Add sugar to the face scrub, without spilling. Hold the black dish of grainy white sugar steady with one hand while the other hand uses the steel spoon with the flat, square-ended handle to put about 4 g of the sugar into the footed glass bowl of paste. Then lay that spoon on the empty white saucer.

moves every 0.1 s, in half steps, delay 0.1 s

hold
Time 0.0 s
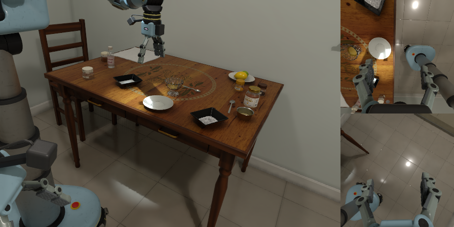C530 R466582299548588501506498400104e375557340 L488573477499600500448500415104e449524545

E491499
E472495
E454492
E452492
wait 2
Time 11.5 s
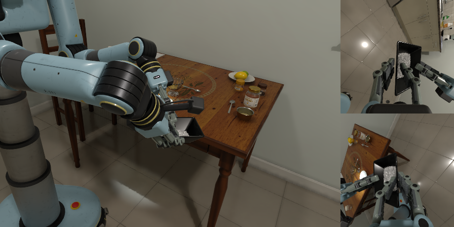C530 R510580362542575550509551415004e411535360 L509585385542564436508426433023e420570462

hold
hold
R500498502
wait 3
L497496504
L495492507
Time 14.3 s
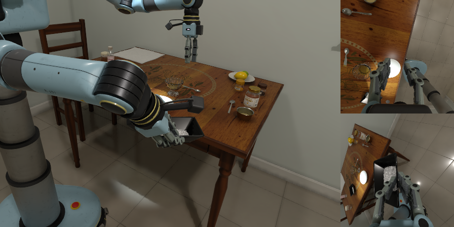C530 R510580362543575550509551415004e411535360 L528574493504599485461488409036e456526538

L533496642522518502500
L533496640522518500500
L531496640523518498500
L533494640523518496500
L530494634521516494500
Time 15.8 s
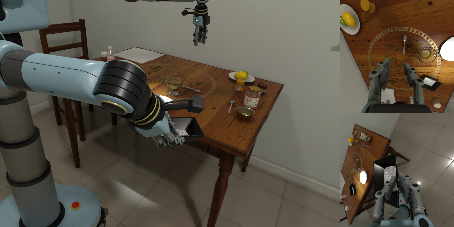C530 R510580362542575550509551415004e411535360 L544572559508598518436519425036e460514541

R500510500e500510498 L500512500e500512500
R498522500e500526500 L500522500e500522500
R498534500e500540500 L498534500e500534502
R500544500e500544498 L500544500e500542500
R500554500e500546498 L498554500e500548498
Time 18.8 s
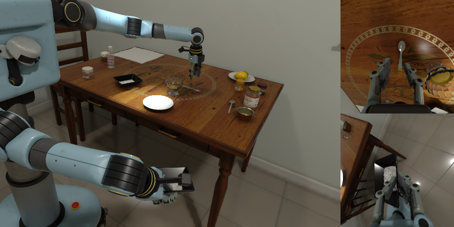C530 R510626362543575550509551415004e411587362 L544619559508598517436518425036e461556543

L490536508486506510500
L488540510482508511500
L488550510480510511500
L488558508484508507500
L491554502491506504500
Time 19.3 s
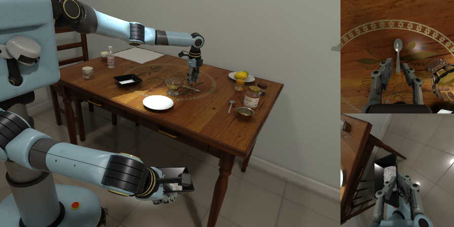C530 R510626362543575550509551415004e411587362 L542629561501600503431503428026e465562537

L496540501496504501500
L498520502
R500498500
hold
hold
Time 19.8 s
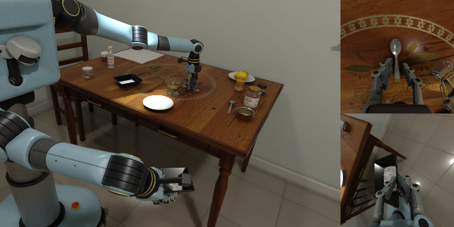C530 R510626362543575550509551415004e411587362 L541636561500600499429499430026e469565532

hold
hold
hold
L500498502
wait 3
L498500500
L498502500
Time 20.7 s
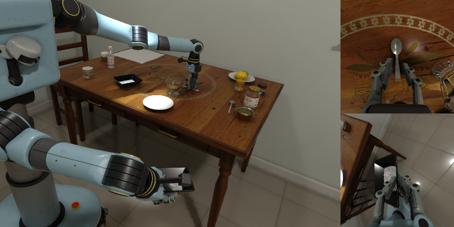C530 R510626362543575550509551415004e411587362 L541636561500600500429500430026e469565531

L498504500
L500506500
L500506500
L500506498
L498508498
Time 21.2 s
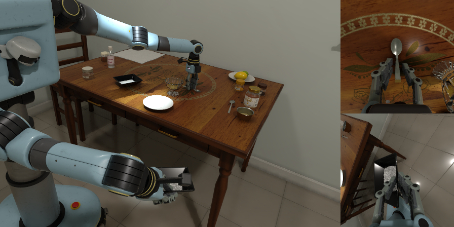C530 R510626362543575550509551415004e411587362 L541637561500600500429500429026e469565531

L498510498500498498500
L500500500500500500500
hold
hold
hold
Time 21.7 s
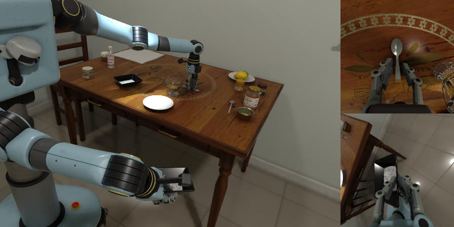C530 R510626362543575550509551415004e411587362 L541637561500600500429500429026e469565531

L498500500
hold
L498500500
L496502497500498498500
L498504498
hold
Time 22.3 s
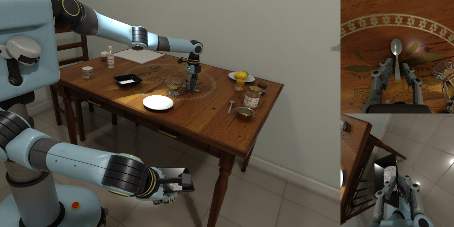C530 R510626362543575550509551415004e411587362 L541637561500600500429500429026e468565532

hold
hold
hold
L500504500498500500490
L500504498498500502490
L500504498498500502490
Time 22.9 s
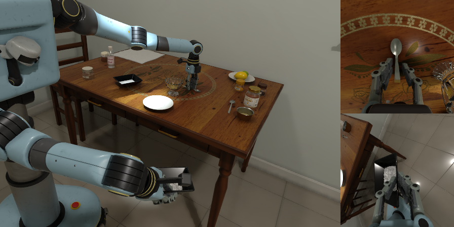C530 R510626362543575550509551415004e411587362 L541637561500600500430501429025e468565532

L500506498498500500491
hold
hold
L498504498
hold
hold
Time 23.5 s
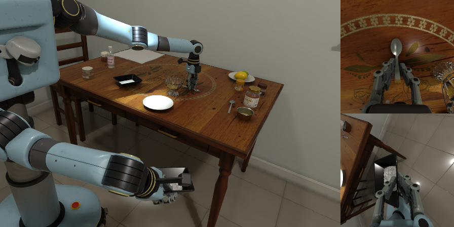C530 R510626362543575550509551415004e411587362 L541637561500600500429500429011e469565531

L498494498
L499480496
L499458492
L497442483
L498446479
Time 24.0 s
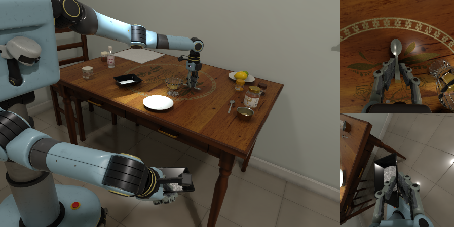C530 R510626362542575550509551415004e411587362 L541632560500600500430500429011e467564534

L497458483
L498476489
L499488496
hold
hold
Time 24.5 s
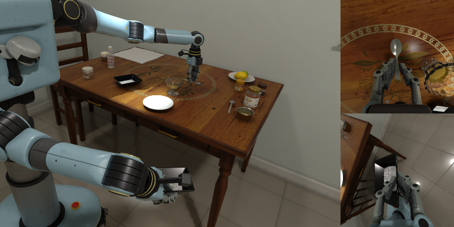C530 R510626362543575550509551415004e411587362 L541624557500600499430500429011e464560539

hold
R498496500 L498496502
R500488500e500488500 L500488502e500492498
R500476500e500474500 L500478502e501480496
R500462500e500460498 L500466500e501470496
R498456500e498454500 L498456500e500462498
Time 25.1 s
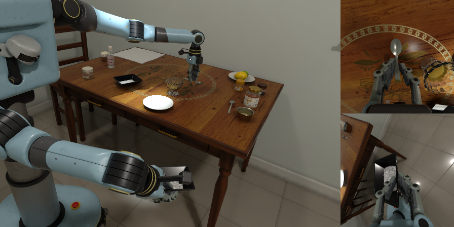C530 R511624363543575550509551415004e411584362 L541622557500600499430499429011e464559539

R498448500e498450500 L500446500e500456500
R498446500e498450500 L500444500e500454500
R498450500e498450500 L498452500e500458498
R498456500500500500500e498450498 L498456500e500460498
R500456498e498450498 L498456500e501460496
